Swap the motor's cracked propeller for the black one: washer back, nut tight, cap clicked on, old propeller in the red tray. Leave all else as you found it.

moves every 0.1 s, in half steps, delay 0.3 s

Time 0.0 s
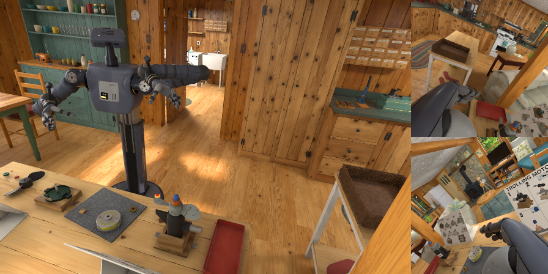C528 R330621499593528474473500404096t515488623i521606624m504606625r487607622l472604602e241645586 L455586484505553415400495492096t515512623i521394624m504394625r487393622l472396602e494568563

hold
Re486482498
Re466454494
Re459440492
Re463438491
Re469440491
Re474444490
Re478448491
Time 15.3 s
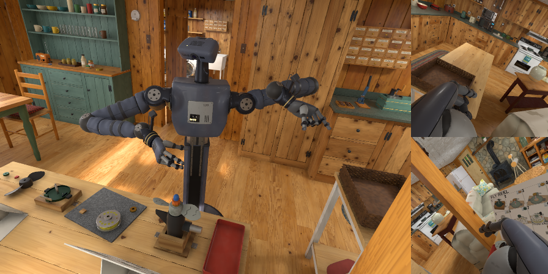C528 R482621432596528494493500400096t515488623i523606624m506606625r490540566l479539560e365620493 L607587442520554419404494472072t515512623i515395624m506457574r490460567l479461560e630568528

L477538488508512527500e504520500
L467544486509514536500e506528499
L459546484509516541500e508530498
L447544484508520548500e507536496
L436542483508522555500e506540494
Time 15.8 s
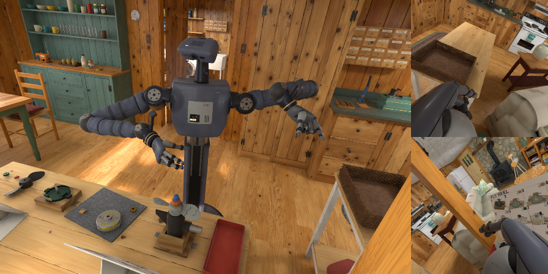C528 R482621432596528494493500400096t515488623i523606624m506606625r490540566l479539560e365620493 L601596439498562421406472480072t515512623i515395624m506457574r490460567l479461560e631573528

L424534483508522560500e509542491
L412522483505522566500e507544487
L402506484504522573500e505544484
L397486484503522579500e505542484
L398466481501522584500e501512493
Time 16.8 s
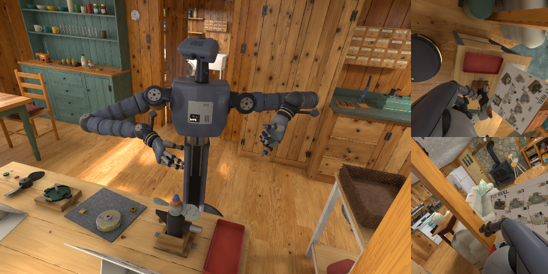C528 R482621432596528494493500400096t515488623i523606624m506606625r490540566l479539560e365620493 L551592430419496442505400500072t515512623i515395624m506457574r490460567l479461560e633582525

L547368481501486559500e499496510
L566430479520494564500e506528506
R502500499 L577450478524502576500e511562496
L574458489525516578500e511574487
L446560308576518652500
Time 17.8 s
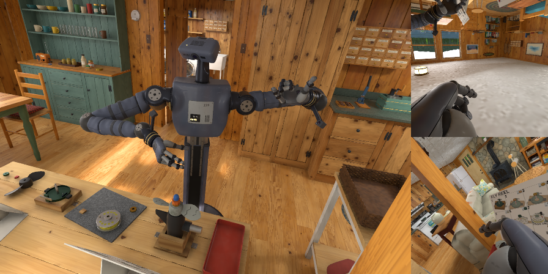C528 R482621433596528494493500400096t515488623i523606624m506606625r490540566l479539560e365620493 L564541415475433431596476488072t515512623i515395624m506457574r490460567l479461560e631572519

L346694311638488572500
L361694369630496549500
L391670428611502530500
L443614479576504513500
L479578503556504505500
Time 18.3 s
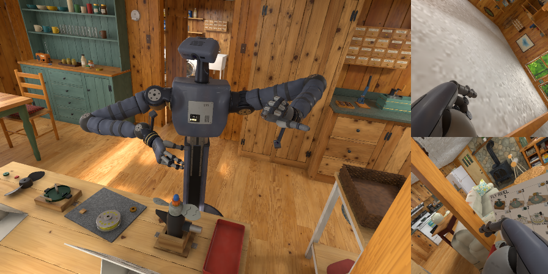C528 R482621432596528494493500400096t515488623i523606624m506606625r490540566l479539560e365620493 L543569375504501400593538504072t515512623i515395624m506457574r490460567l479461560e612555484

L484570512550506504500
L478566514549508502500
L474558515545508502500
L476550518539508501500
L479542523534508499500e493506488
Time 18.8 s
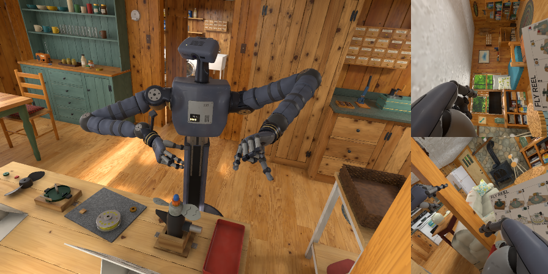C528 R482621433596528494493500400096t515488623i523606624m506606625r490540566l479539560e365620493 L533596374498556417590537523072t515512623i515395624m506457574r490460567l479461560e602549477

L485534527530508500500e515536485
L490528524528506501500e538574481
L494522517523504501500e536578482
L496516514516504500500
L493510513512504500500
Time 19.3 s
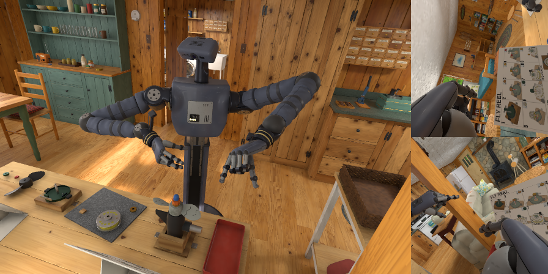C528 R481621433596528494493500400096t515488623i523606624m506606625r490540566l479539560e365620493 L527608381493579439592529527072t515512623i515395624m506457574r490460567l479461560e605557472

L492504511507504501500
L494502506
hold
hold
hold
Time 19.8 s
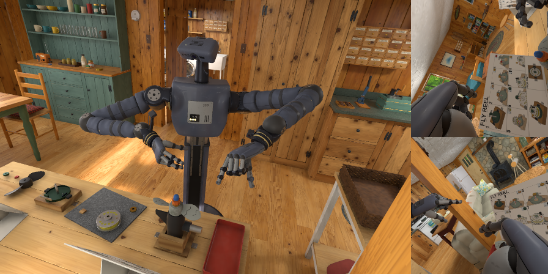C528 R481621432596528494493500400096t515488623i523606624m506606625r490540566l479539560e365620493 L526611384491585448593527527072t515512623i515395624m506457574r490460567l479461560e607564471

hold
hold
hold
hold
hold
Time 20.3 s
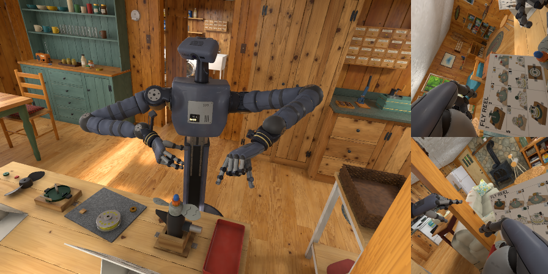C528 R482621432596528494493500400096t515488623i523606624m506606625r490540566l479539560e365620493 L526611384491585448593527527072t515512623i515395624m506457574r490460567l479461560e607564471

hold
L498500501
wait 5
R501498502502500499500
R504496503504498495500
R506496503507496492500
R509494504510496490500
R510490506514496488500
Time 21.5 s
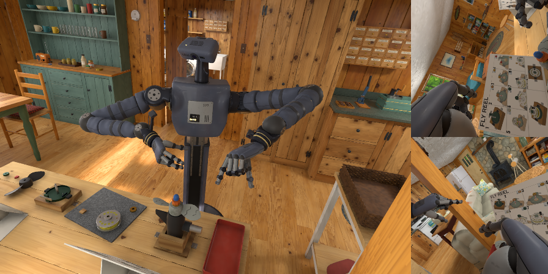C528 R482621433596527494494501400096t515488623i523606624m506606625r490540566l479539560e365620493 L526611384491585448593527526072t515512623i515395624m506457574r490460567l479461560e607564471

R510486506516494484500
R513484507519492480500
R516480507521492479500
R516476507524492477500
R515472506527492474500
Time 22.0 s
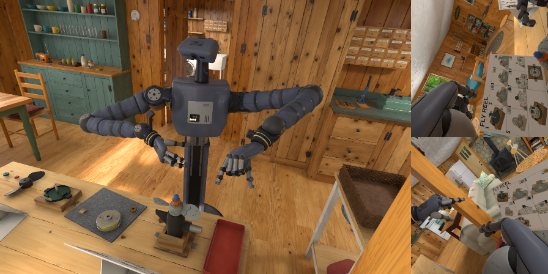C528 R485617434599515502499514401096t515488623i523606624m506606625r490540566l479539560e366620491 L526611384491585448593527527072t515512623i515395624m506457574r490460567l479461560e607564471

R515468506529490470500
R513462507532490466500
R511458503533490465500e508508489
R509454500537488463500e508506486
R508448498539488460500e509502483
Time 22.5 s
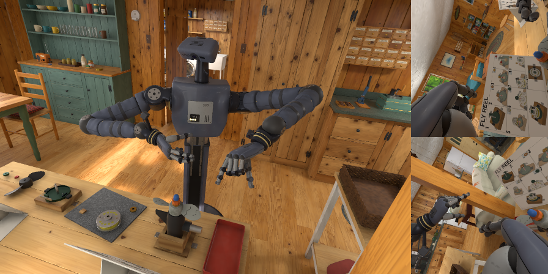C528 R489609436599488511514537408096t515488623i523606624m506606625r490540566l479539560e368621488 L526611384491585448593527527072t515512623i515395624m506457574r490460567l479461560e607564471

R505444493541490459500e508500482
R499442487543490458500e508500482
R495440482545488454500e511502482
R492440477547488453500e513504482
R488440470549490452500e511500478
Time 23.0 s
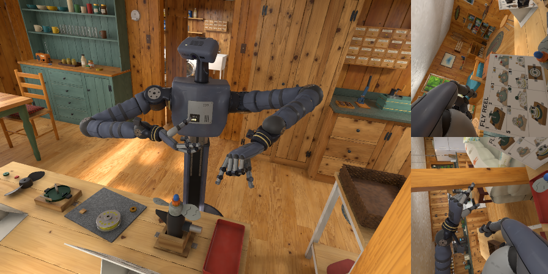C528 R490593435586449508541558430096t515488623i523606624m506606625r490540566l479539560e370622483 L526611384491585448593527527072t515512623i515395624m506457574r490460567l479461560e607564471

R484442463551490451500e511498478
R480448456552490450500e511496478
R477454451555490451500e513498479
R474460446557492450500e513498479
R475468443560492451500e512496477
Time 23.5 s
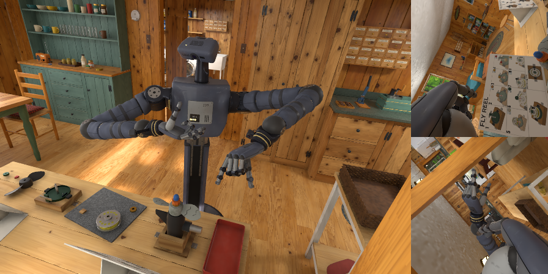C528 R486575426554418483574557465096t515488623i523606624m506606625r490540566l479539560e373621477 L526611384491585448593527527072t515512623i515395624m506457574r490460567l479461560e607564471

R476480440560492452500
R479490438562492451500
R482500439563492453500e515494478
R486510442564492455500e518496479
R492518445565492457500e517492477
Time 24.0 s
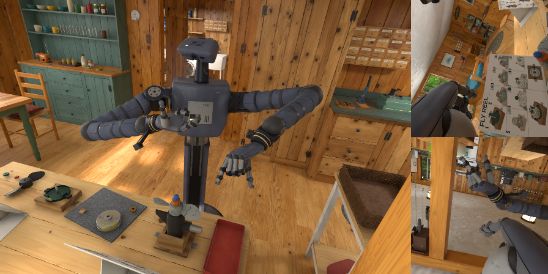C528 R477567408518423438596526497096t515488623i523606624m506606625r490540566l479539560e377620471 L526611384491585448593527527072t515512623i515395624m506457574r490460567l479461560e607564471

R497526449564494459500e519492476
R503534460566494463500e515488478
R509540467566492466500e513486479
R515544478565492468500e516488480
R520546487566494470500
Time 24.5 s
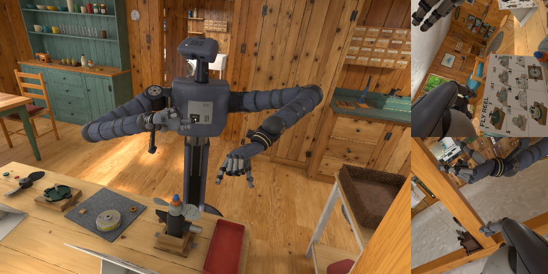C528 R474573391501471404598483506096t515488623i523606624m506606625r490540566l479539560e382618465 L526611384491585448593527527072t515512623i515395624m506457574r490460567l479461560e607564471

R523548496564494476500
R522550502561494482500
R517548506558496488500e514486483
R516544512555494492500e512488484
R517540518553494493500e515490485
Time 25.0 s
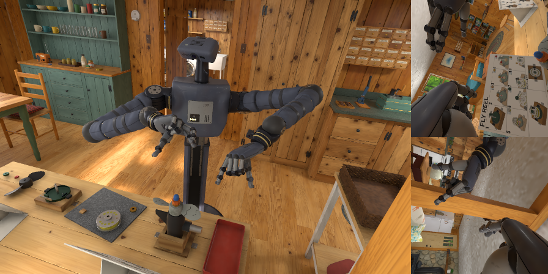C528 R480589387507531405590457492096t515488623i523606624m506606625r490540566l479539560e386613459 L526611384491585448593527527072t515512623i515395624m506457574r490460567l479461560e607564471

R517536527550492495500e511484487 L500498500
R520532535548490496500e509484488
R517526539546490500500
R516518541543490499500
R515514544541490500500
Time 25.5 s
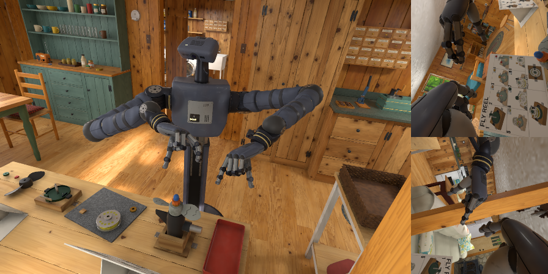C528 R485602393515573433588459475096t515488623i523606624m506606625r490540566l479539560e389610455 L526611384491585448593527527072t515512623i515395624m506457574r490460567l479461560e607564471

R513510543537488500500
R511506544532488500500
R508502539529488502500e503486494
R495504519517488506500e503488496
R481508499503488510500e498496501
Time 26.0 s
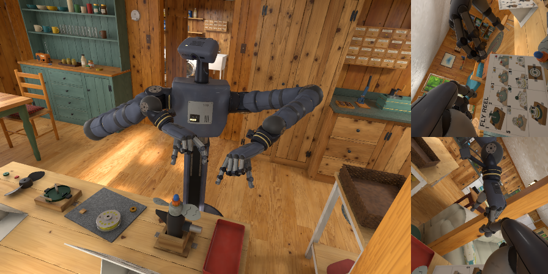C528 R489607406520592467591470471096t515488623i523606624m506606625r490540566l479539560e392607453 L526611384491585448593527527072t515512623i515395624m506457574r490460567l479461560e607564471

R476508490497488511500
R478506489496488509500 L500502500502500499500
R483504491497490506500 L500500500
R487504493498492505500
R489502497497494504500
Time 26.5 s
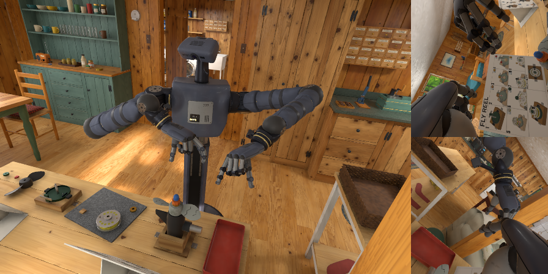C528 R486609409516596478596479479096t515488623i523606624m506606625r490540566l479539560e392605452 L526611384491585448593527527072t515512623i515395624m506457574r490460567l479461560e607564471

R493500499
R497500499499498503500
R499500498
hold
hold
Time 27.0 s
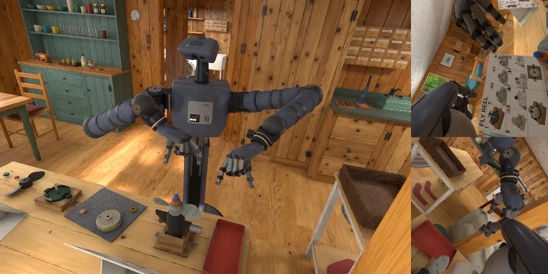C528 R483610408514596477597482485096t515488623i523606624m506606625r490540566l479539560e391605453 L526611384491585448593526527072t515512623i515395624m506457574r490460567l479461560e607564470

hold
hold
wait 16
R499514498503506501500t500508501i500489501m500492500 Lt500492502i500514502
R495530496508512502500t500512501i500485501m500488500 Lt500489501i500518498
R493550492514518504500t500512501i501487500m500488500 Lt500489501i500515496
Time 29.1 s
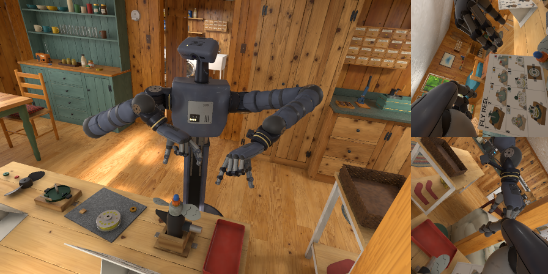C528 R483610407513596477598483486096t515488623i523606624m506606625r490540566l479539560e392605453 L526611384491585448593526527072t515512623i515395624m506457574r490460567l479461560e607564471

R491566489516524505500t500512500i501489500m500488500 Lt500490498i500512485
R491576489517528506500t500513500i500488500m500488500 Lt500490493i501511485
R491578489518530508500t500512500i500488500m500488500 Lt500488486i501509489
R493576488517528506500t500512500i500488500m500488500 Lt501489484i501503496
R493572488516524505500t500511500i500495500m500488500 Lt500490488i500502499
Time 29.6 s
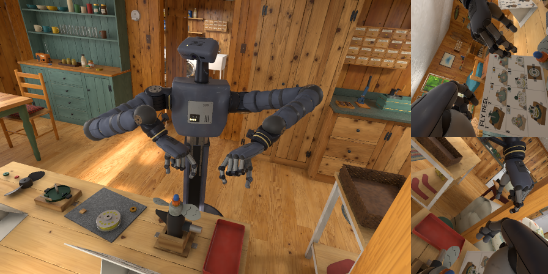C528 R480625405506599488593490466064t515506624i524584625m506588625r490540566l479539560e391610454 L526611384491585448593526527041t516495622i515421611m506457574r490460567l479461560e607564471

R493562492511516503500t500509500i500495500m500495500 Lt499494501i501508498m500500499r500499498l500499499
R496550497505510502500t500502500m500495500e498512505 Lt499501500i500501500m501500500r500500499
R499534498i500499500m500499500 Lt501499498
R500520500t500507499i499496500m500494499r500500499l500501499 Lt501499496r500500501
R500510500t500502500i500499500m501499500r499500500 Ll500500501
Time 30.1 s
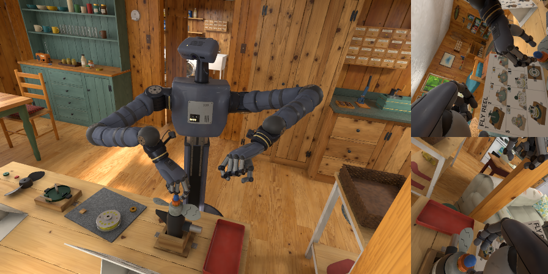C528 R479643403501600500585499447037t515521624i524572625m506574625r490540566l479539560e392615455 L526611384491585448593526527024t515482610i517429607m506457574r490460565l479461559e607564471

Rt500507499i500496499m500496499r500500499
R500500500501500502500t500498500i500501500m500502500r500500501
Ri500502500
hold
hold
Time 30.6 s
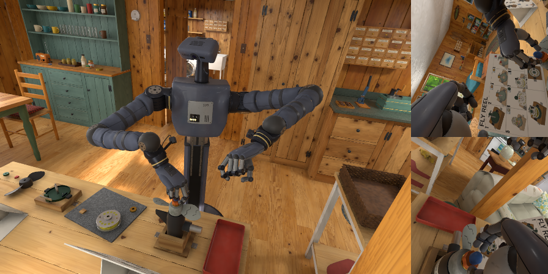C528 R479646403500600500585500447028t515526624i524569625m506569625r490540566l479539559e392616456 L526611384491585448593526527025t516481606i516426607m507457574r490460566l478461560e607564470

hold
L500498500
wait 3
Rt500504500i500496500m500496500
hold
Rt500504500i500496500m500496500
Rt500503500i500496500m500496500
Rt500503500i500496500m500496500
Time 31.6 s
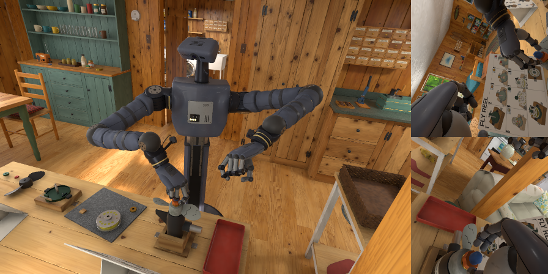C528 R479646403500600500585500447030t515524624i524569625m506570625r490540567l479539559e392616455 L526611384491585448593526527025t516481606i516426607m507457574r490460566l478461560e607564471

Rt500503500i500496500m500496500
Rt500503500i500496500m500496500
Rt500499500i500495500m500496500
Ri500495500m500496500
Ri500495500m500496500
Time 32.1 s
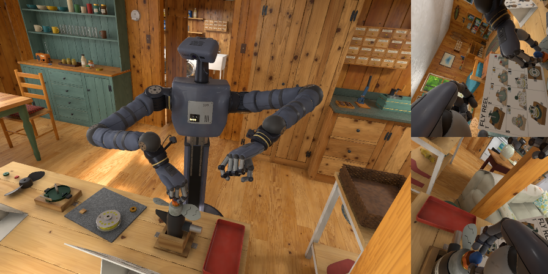C528 R479646403500600500585500447019t515529624i524563625m506563625r490540567l479539559e392616455 L526611384491585448593526527025t516481606i516426607m507457574r490460566l478461560e607564471

Ri500499500m500496500
R498500501i500501500m500495500
Rt500507499i499496499m500498499r500500499
Rt502519495i498489497m500493496r500500497l500500498
Rt503529489i497484494m499487492
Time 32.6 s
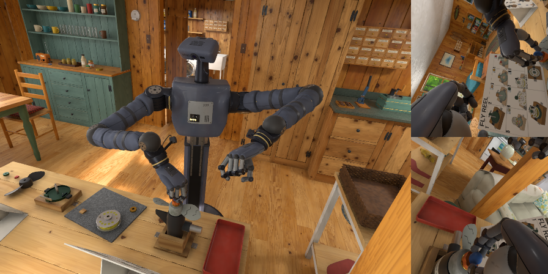C528 R479646403500600500585500447016t515527624i524559626m506558626r490540567l479539559e392616455 L526611384491585448593526527025t516481606i516426607m507457574r490460566l478461560e607564471

Rt502522492i498488495m499489494r500500497l501500497
Ri498488495r500500497
Rm500491495r500500497l501501498
Rr500500497l500500498
hold
